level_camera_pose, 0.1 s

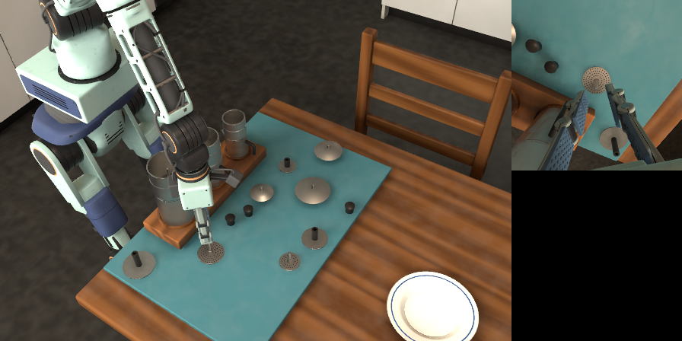R -173 983 744, 0 100 0, 14 0 -99, 32. Base. Camera 1090, -5 74 68, 100 7 0
R457746436500600500514500401032 B500500500

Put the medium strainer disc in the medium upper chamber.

R457748436501600499517499401032
